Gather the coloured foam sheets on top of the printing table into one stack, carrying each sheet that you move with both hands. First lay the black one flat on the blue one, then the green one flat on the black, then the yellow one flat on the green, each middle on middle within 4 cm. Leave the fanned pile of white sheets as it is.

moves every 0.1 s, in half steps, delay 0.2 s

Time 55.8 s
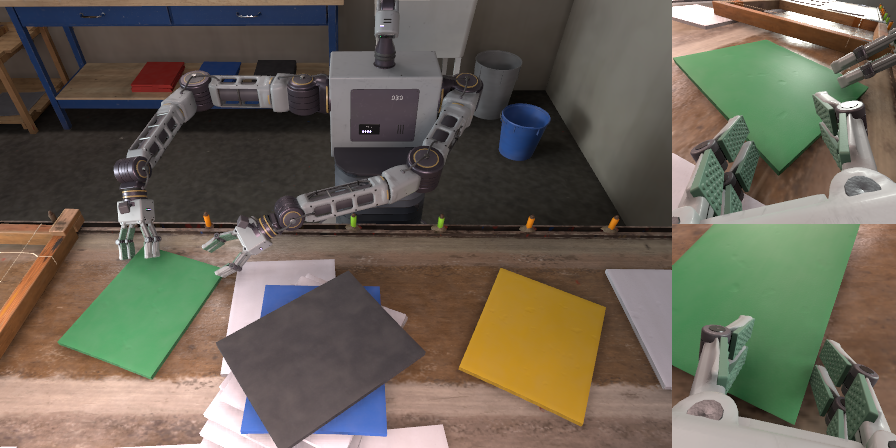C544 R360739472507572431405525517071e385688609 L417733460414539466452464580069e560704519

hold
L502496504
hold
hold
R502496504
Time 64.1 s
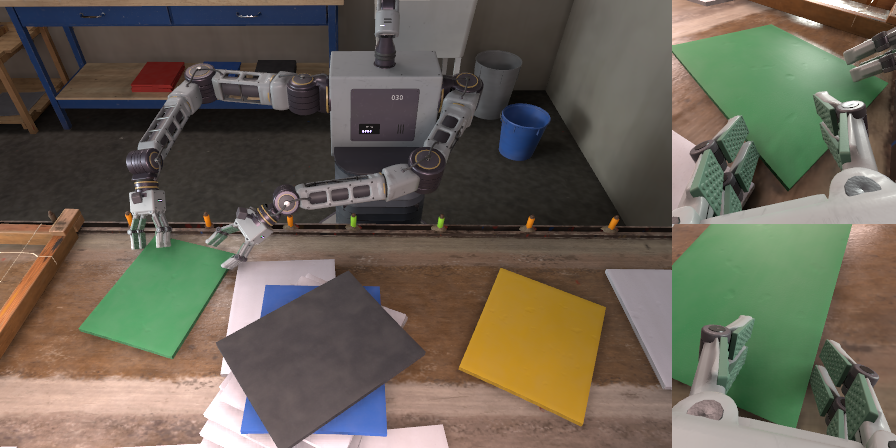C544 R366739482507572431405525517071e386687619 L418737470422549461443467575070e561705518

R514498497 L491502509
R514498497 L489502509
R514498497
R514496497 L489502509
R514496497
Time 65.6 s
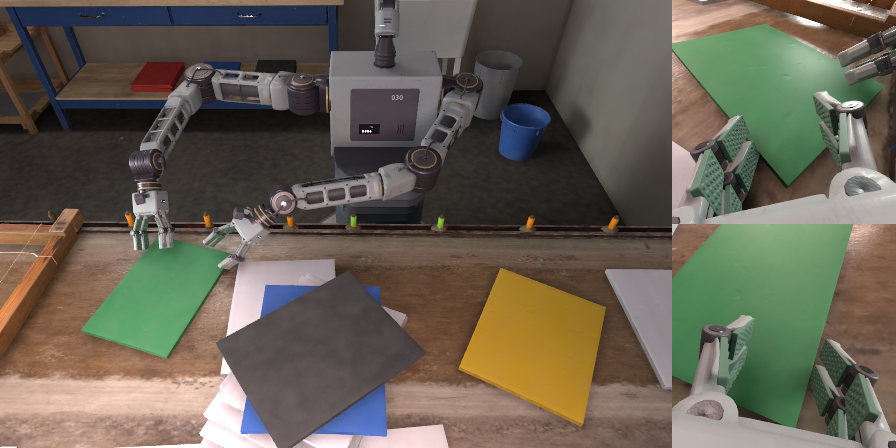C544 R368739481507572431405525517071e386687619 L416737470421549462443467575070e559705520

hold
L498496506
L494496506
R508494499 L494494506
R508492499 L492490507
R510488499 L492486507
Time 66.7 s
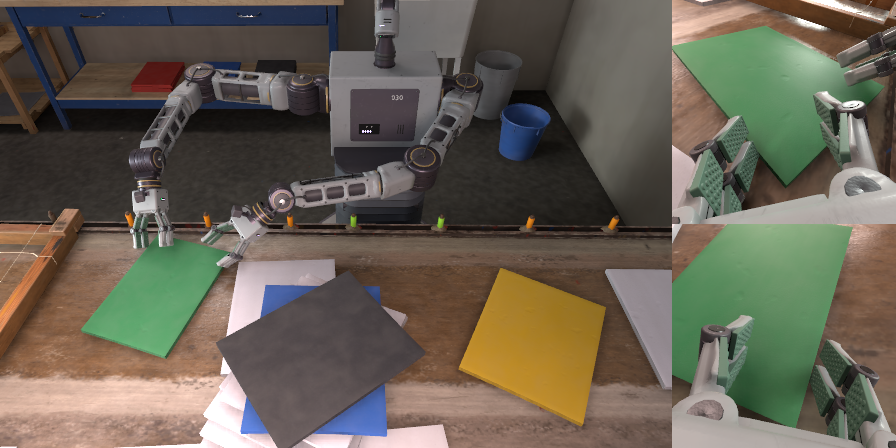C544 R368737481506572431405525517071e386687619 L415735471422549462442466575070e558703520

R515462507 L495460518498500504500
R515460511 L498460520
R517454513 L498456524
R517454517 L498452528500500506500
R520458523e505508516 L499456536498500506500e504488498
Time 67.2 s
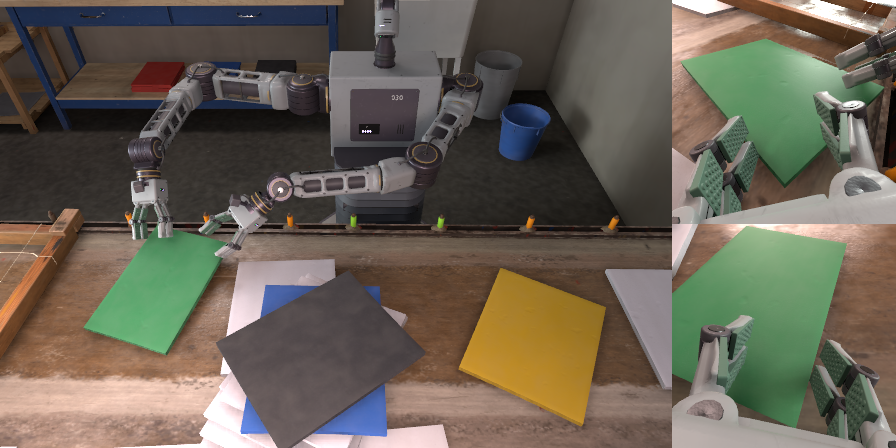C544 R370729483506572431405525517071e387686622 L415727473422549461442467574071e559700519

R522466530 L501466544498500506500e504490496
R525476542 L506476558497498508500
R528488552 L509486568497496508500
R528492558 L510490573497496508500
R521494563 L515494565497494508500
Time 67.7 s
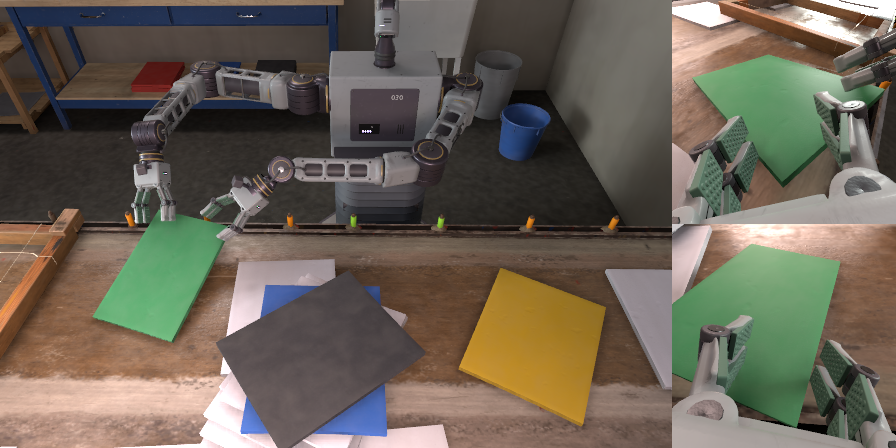C544 R372721489506572431405524517072e389687629 L416719480422547458441467574071e562697517

R521496561 L515496567495494508500
R520496557 L515498565494494506500
R516500547 L514500551496496504500
R513506535e516508527 L511506539498496502500
R510512521e507508516 L506510522498498502500
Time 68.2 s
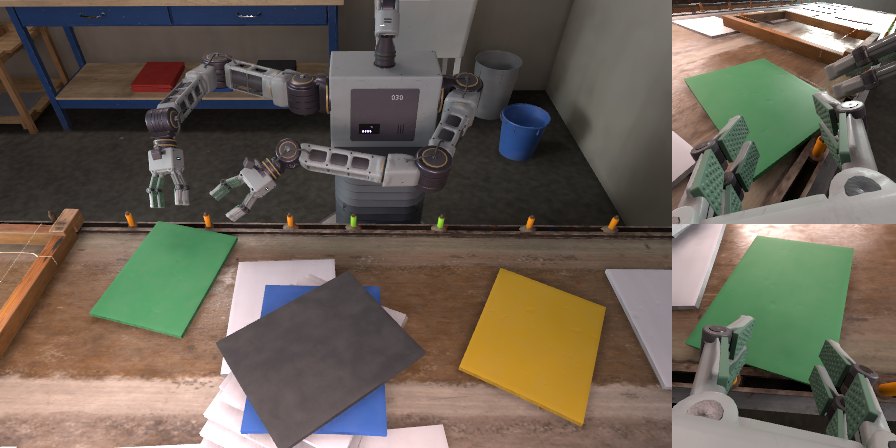C544 R378720504507572431405526517070e396687644 L419718498421539453440466572069e565702516

R505514510e500504504 L503514512
R500510504e502504498 L502510504
R498508504e498502496 L506510502
R490502505e498500496 L516502497
R482500507e498504496 L524500496
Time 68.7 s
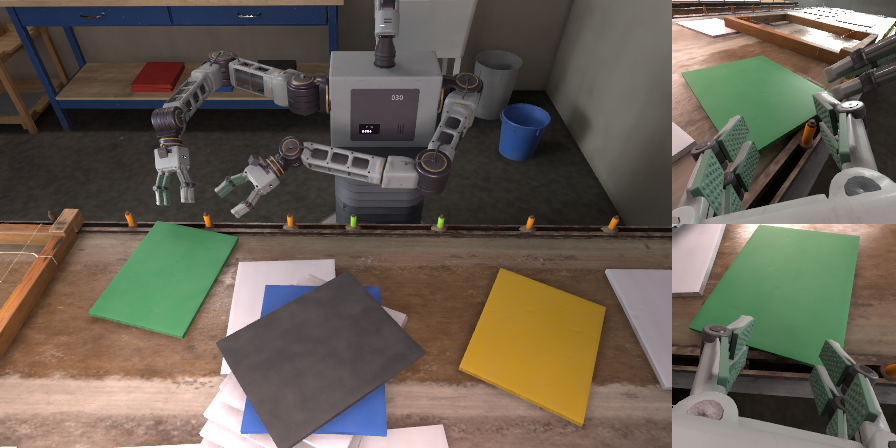C544 R380723511507572431405526517070e399689648 L421721505421537450439466571069e565706517

R475496510 L530496494
R469494512 L534496493
R465490513 L540490493
R463484515 L542484493
R467480515 L538480495
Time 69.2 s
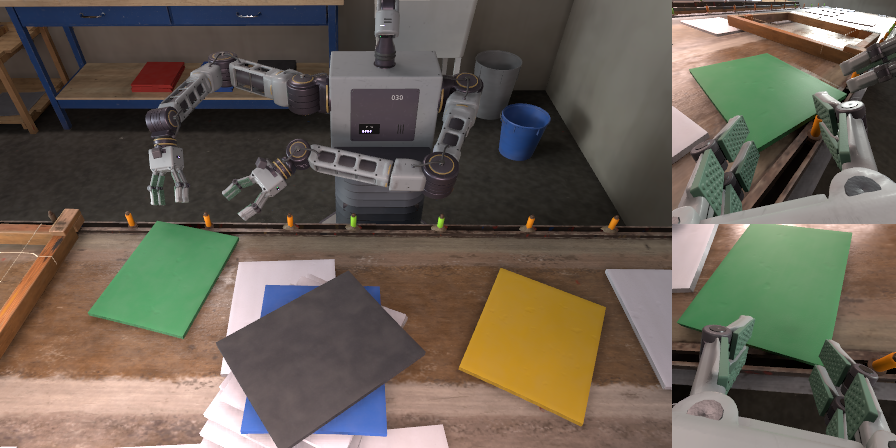C544 R374724512508572431405526516070e399689649 L427722504421537450439466571069e571707514

R475478514 L530480498
R485484509 L518486499
R496492504 L508492499
hold
hold
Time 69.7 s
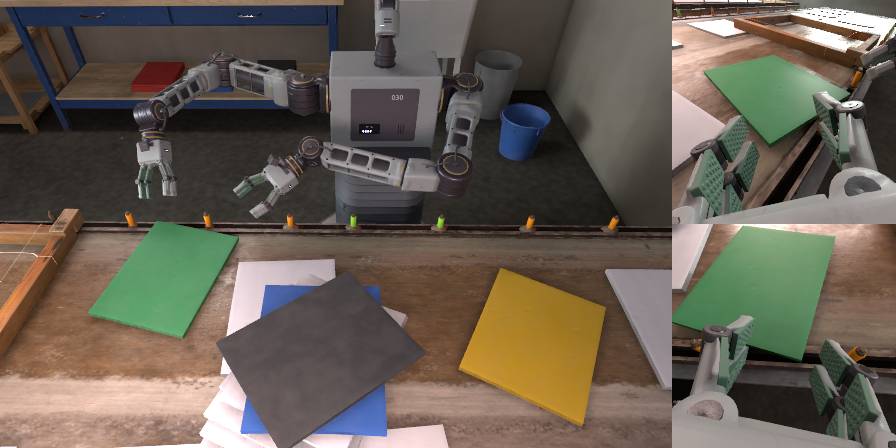C544 R367721515508572431405526516070e399689649 L435719502421537451439466571069e579705512

hold
hold
R499502488498498500500 L491504491502500498500
R496508470496498500500e484510475 L478512476506500496500
R495518454492496503500 L465522461509500491500e461496511
R494524446490496503500 L458530453511498489500
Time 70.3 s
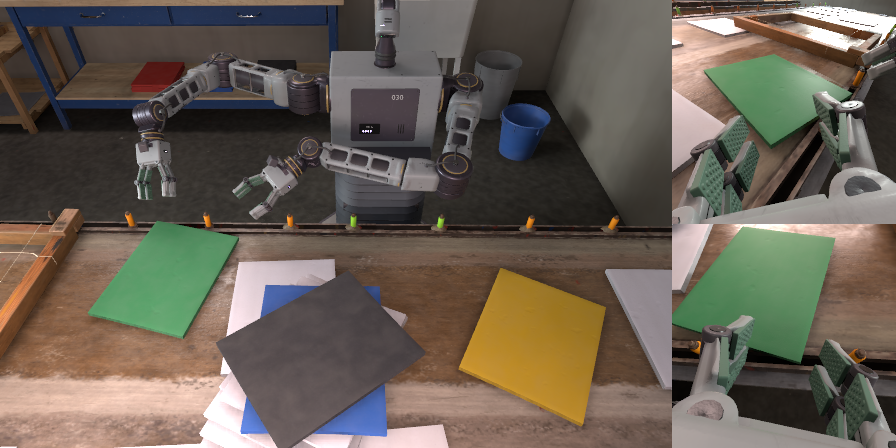C544 R366721513508571430405526515070e399689648 L434719501422539451438466571069e578705512

R494530450492496501500 L461534457511498491500
R495530458492496501500 L469534464510500493500
R497528466492496503500 L476534470508500493500
R498524472494498502500 L478530476506500494500
R499518480496498500500 L485522481504500496500
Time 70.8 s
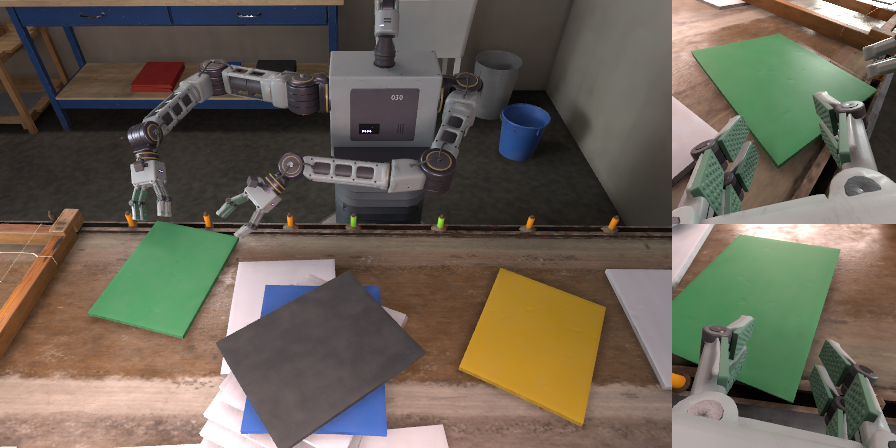C544 R364729501510566426404526510070e394691639 L423729489426549454435464567069e568704515

R499512486 L491512489504500498500
L498504496
hold
hold
hold
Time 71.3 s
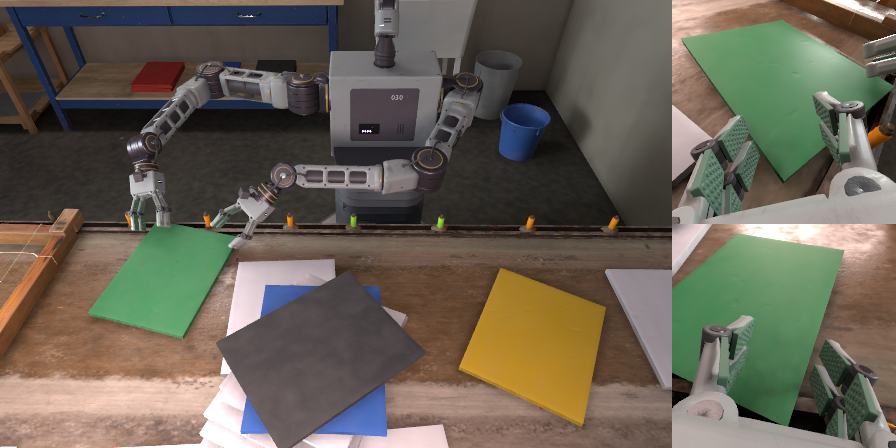C544 R363734496511564424404526508070e392692634 L420734485427553456434464566069e562704517

R502502502 L502502502
R502506504 L502508502
R504510504 L502512502
R504510504e500512498 L502512504
R506508502e500508500 L500508504
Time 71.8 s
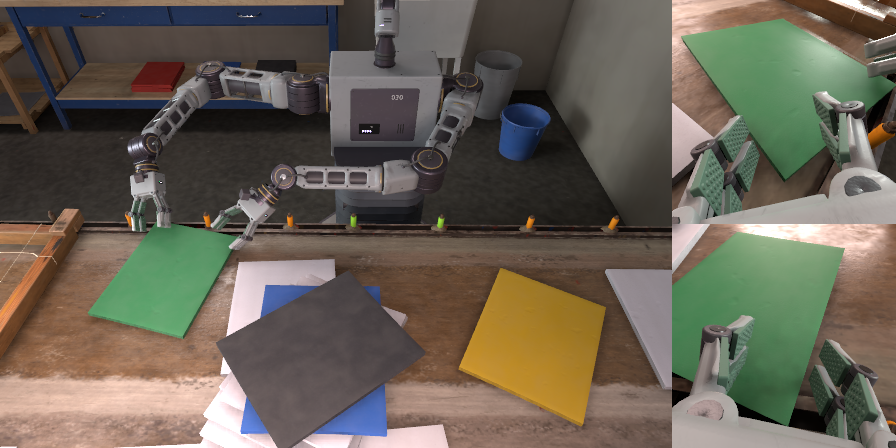C544 R363735496511564424404526508070e392692635 L420735485428553456434464566069e562704517

R508502501 L498504504
R510500499 L496500504
R510496499 L494496504
R508496499 L494496504
R508496501 L496496504
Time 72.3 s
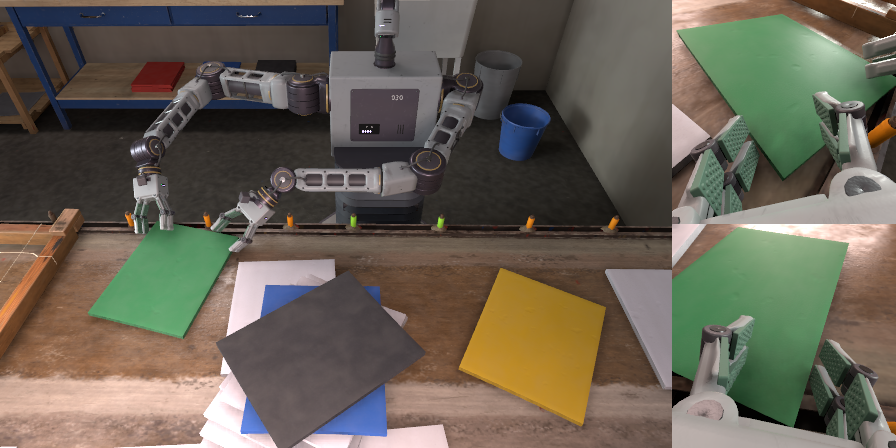C544 R365737496511564424404526508070e392693635 L419738486427553456434464566069e562706518

R508496499 L496496504
R510496499 L494494504
R510496499 L492494505
R512496499 L492494507
R512496499 L492496507
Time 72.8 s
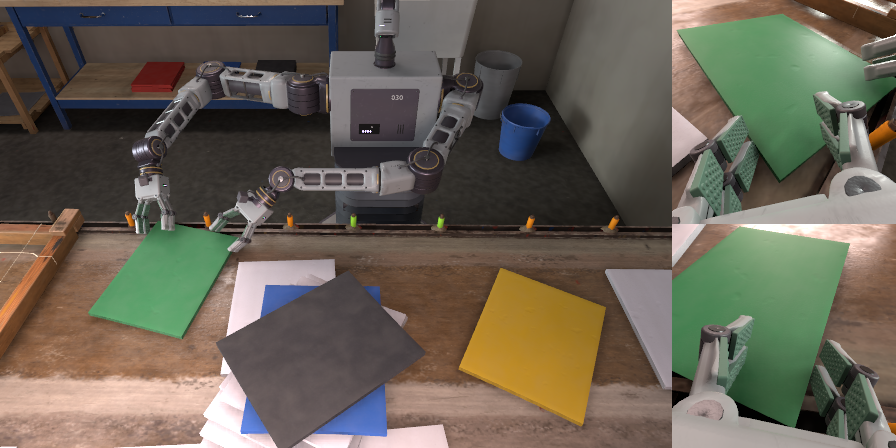C544 R366737496510565424404525508071e392692635 L418737485428553455433465565070e560705519

R512494499 L492496507
R512492499498500498500 L490494507
R512488501 L491492509498504504500
R513486507498502498500 L491490509498508504500
R511486515498506496500 L489490509498510504500
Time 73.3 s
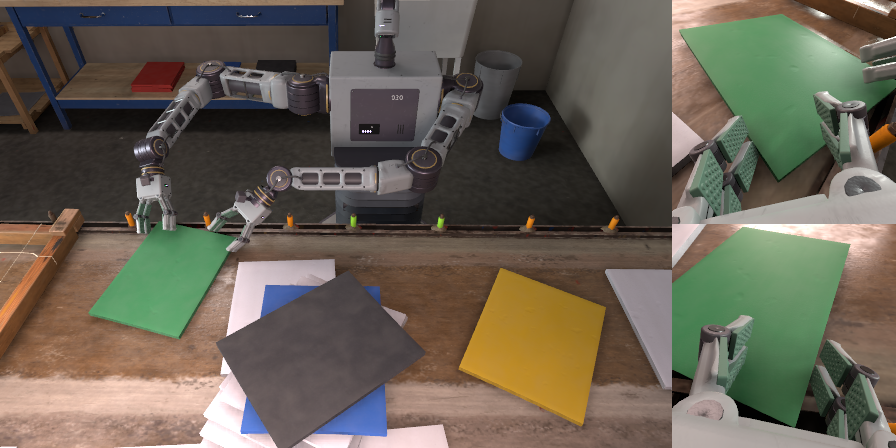C544 R367737496509564424403525509071e392692635 L417737486428554455433465565071e559705519

R510488523496508496500 L484490507496514506500
R508492531494512496500 L481494509495518508500
R509492535494514496500e521500539 L477496508495522508500
R509494537494516496500e523500538 L477496508495524510500
R509496535494516498500e523496536 L477494510495522510500
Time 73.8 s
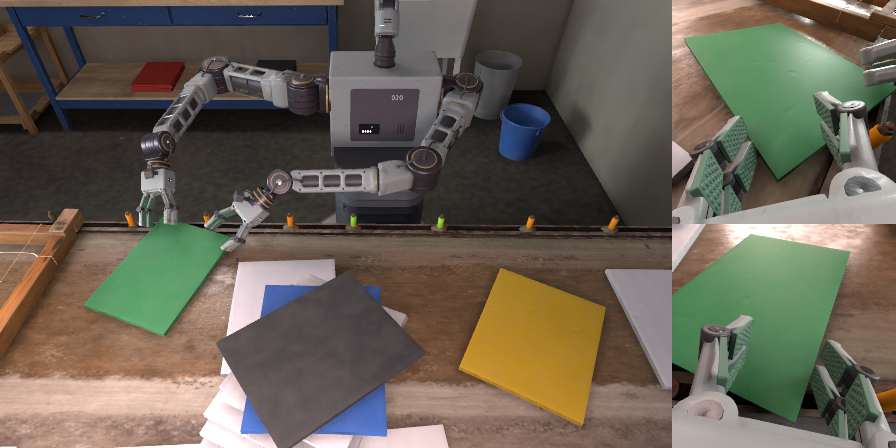C544 R367735502503562422405525517071e395691642 L414737486423550460441466573071e559705519

R508496531494514498500 L479496510495520510500
R508498523496510496500 L482496507497516508500
R505500516498506496500 L488496507498512506500
R499500512 L500496504
R491500515 L512496497500504504500
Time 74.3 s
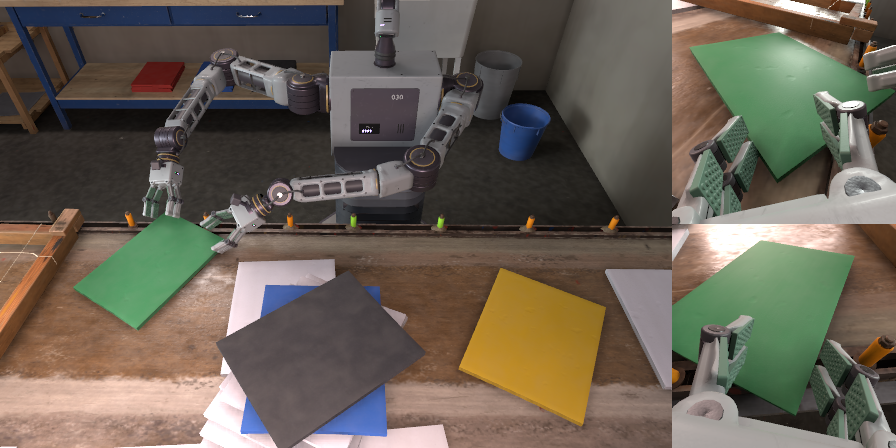C544 R367735510493559420408526527071e401689651 L410737486415544471454467582071e558704520

R483496517 L521496490
R483490517 L525492490
R487478519 L525480492
R491468519 L524470498
R495468516 L520470502
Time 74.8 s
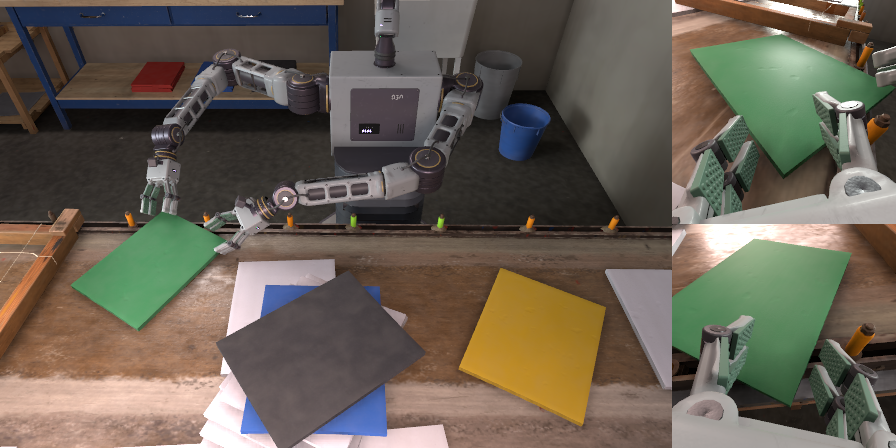C544 R364735514493559419408527528070e403690654 L413736484414542473457466583069e562704518

R499474512 L514476505
R500484506 L508486501
hold
hold
hold
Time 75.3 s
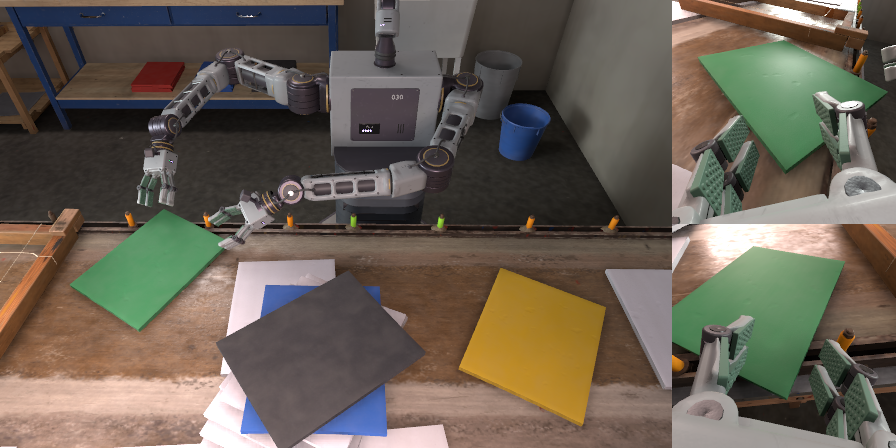C544 R363729516493559419408528528070e405690656 L417731484414542473457466583069e566701515

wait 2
R503494512496500498500 L508484505506500500500
R506490522490500495497e517532517 L515472511514500501500
R507486534483500489500 L525452518528498500500
R505484542479498484497 L536436523538496495497
R503486546474496478500 L540420527546492493500
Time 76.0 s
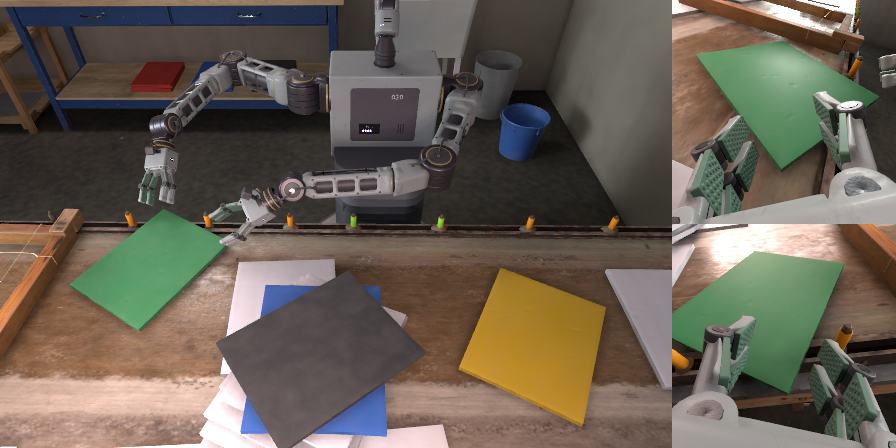C544 R363729518494556418408530527068e407693658 L418728484413543475457461582069e568700514

R501486544472494474497 L540414531549484488495
R501490536474496472500 L533422534547476486500
R500496526476496472497e520550501 L527434534539468485500
R499500520478498470500e508508505 L519450537533460485500
R501500518482500467497e499476508 L513462537527456488495
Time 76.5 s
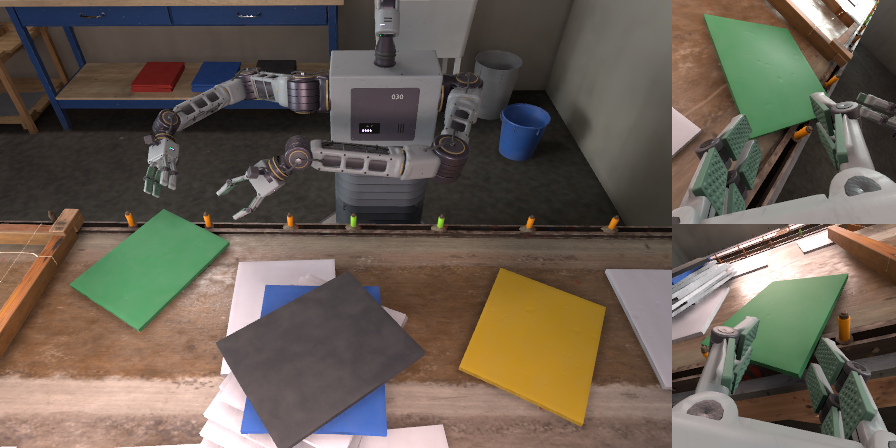C544 R363726529508534406418556513060e418712664 L428708492421559485443436551064e573690512

R505500518484502467500e497460510 L509474539523452492500e469478512
R509504519485504467500e497458510 L509486539520448497500e467490513
R511506519487504465497e497448512 L507494540516448503500e467498513
R515506519489506463500e497442510 L509502539513448507500e467502515
R517506519491508463500e497438508 L509510539511448513496
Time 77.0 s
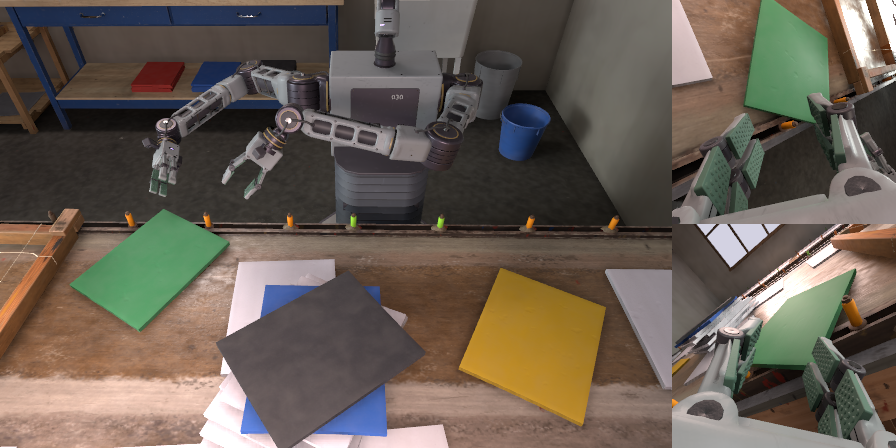C544 R364728534513515402439579503054e420707668 L430701502435569469426433506059e567681514

R520510521493508464500e496440504 L511516535509450519500
R517512519495508464495e496452500 L512520529506454528500
R515516513495510462500e498470500 L517528519503460534500
R510524505497512460497e492478497 L519532507499472542496
R504532494501512464500e481486487 L519536491496488548500
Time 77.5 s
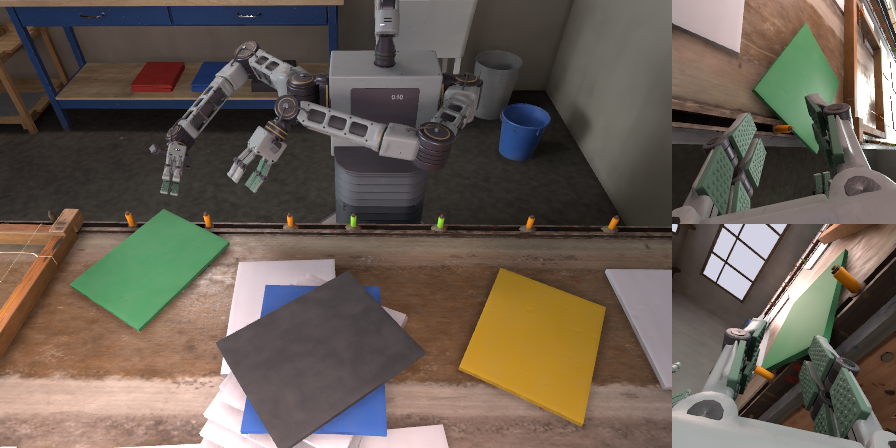C544 R368731539509504400470595501047e420691670 L433705511442562447445422469055e563683516

R495536480504510468500e470492478 L516534479494502551500
R488536473504510474500e462492469 L514528473495514546500
R484534473504508480500e461496467 L512524473497518536500
R484524479505506488500 L508514479496516524500
R491510487504504496497 L505506490497512514500
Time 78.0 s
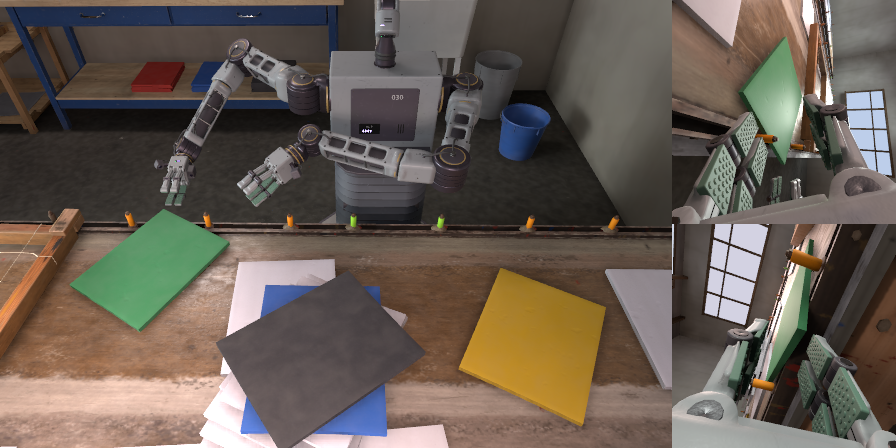C544 R367741535500504400499600504045e415687666 L437715506423532445482406470051e576698511

R498500496502502498500
R500498500
hold
hold
L502496500
hold
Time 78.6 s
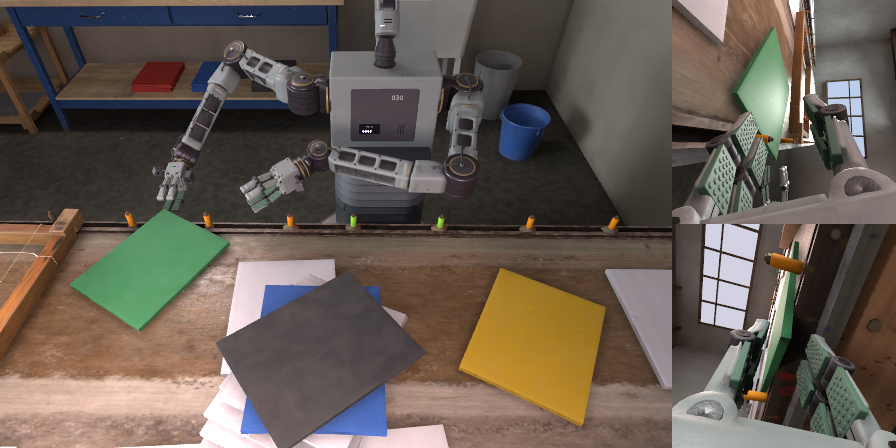C544 R365744532498507400504600506042e411687663 L438717504417524450489405472051e584705511

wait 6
R500496496
R499496486500500500496
R500494474
R500494468500498500500
R499496466
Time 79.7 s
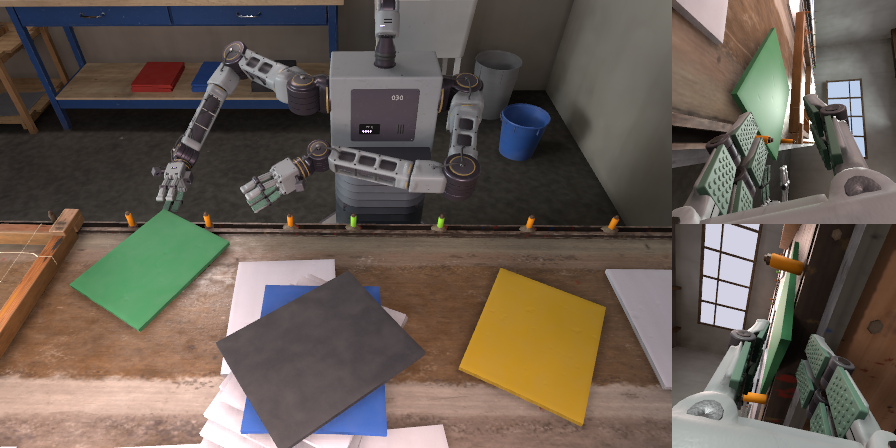C544 R364744531498507400504600506038e411688662 L438717504417525450489405472051e584705510

R502496468500500500495
R502496470
R502498472500500502493
R502498480
R501498490
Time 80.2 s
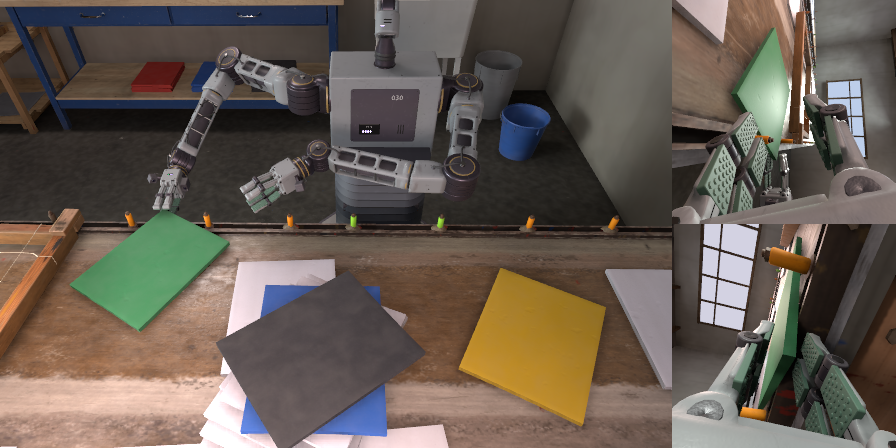C544 R364744522499507400504600507033e406691657 L438717504417525450489405472051e584705510

R502496496
R502496500
hold
R502496502498500500490
hold
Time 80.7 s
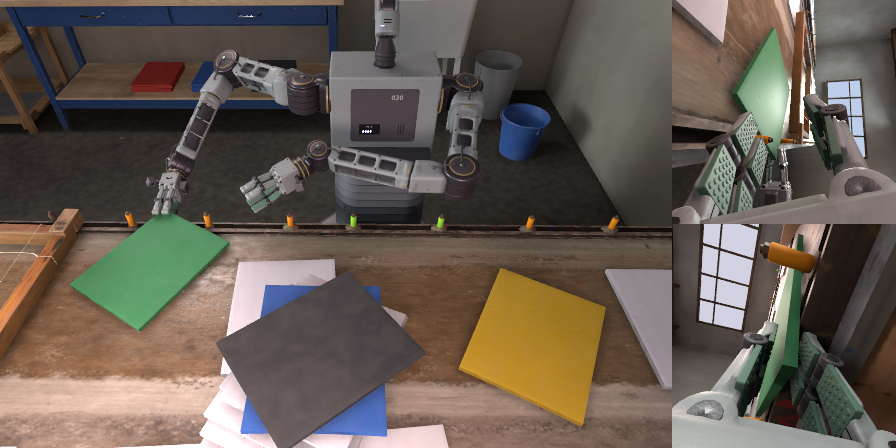C544 R364744518499507400503600507026e404692655 L438717504417525450489405472051e584705510

hold
hold
R502496502500500500493
hold
hold
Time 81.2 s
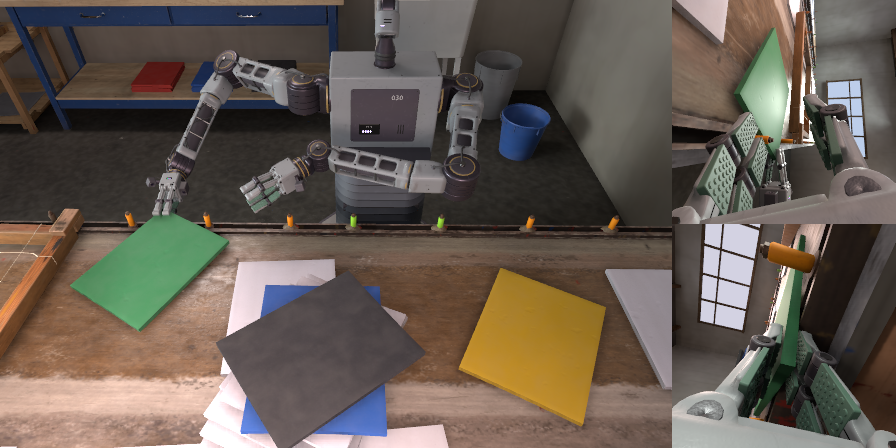C544 R364744518499506400503600506016e404693655 L438717504417525450489405472051e584705510

hold
R502494502500500498494
R502492502500500498494
R502486502502500498495
R502476502502500498500
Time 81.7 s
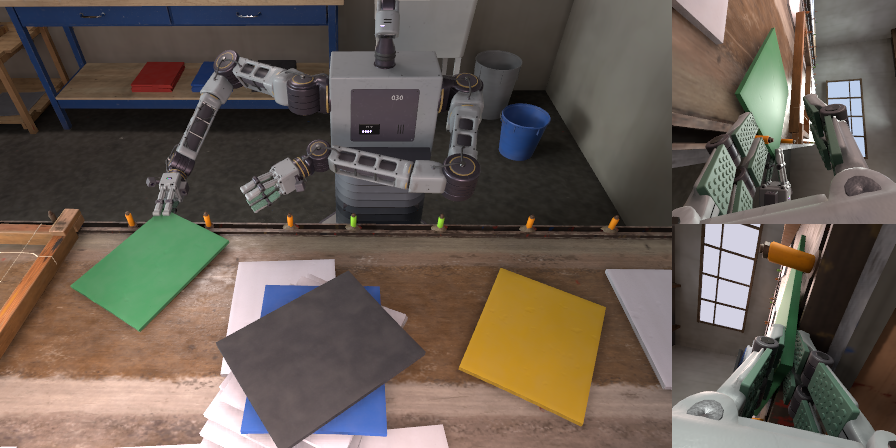C544 R364744518499506400503600506011e404693655 L438717504417525450489405472051e584705510

R502466502504500496500
R502456502508498495500
R502448502510498493500
R504444500511496491500e497434488
R504442500513492491500e499432486
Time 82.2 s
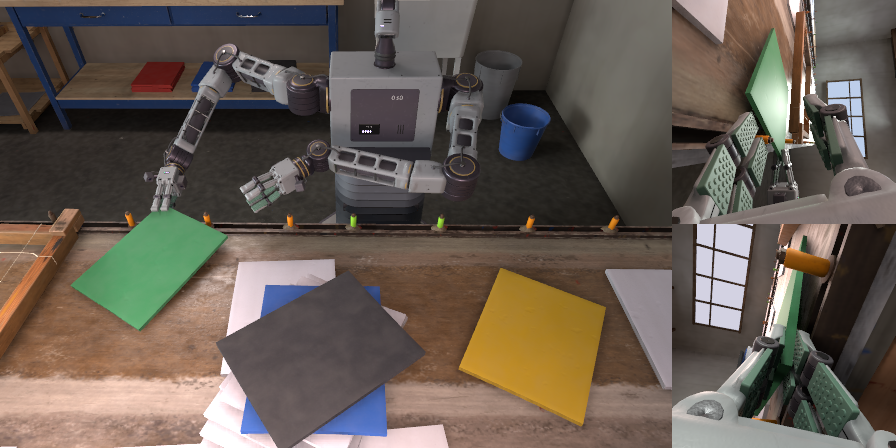C544 R364738518499511401506599511010e405685656 L438717504417525450489405472051e584705510

R504444496513486491500e494434476
R504452494512480493500e489438467
R506466494508480495500e487456467
R504478496504486498500
R504486498500492498500
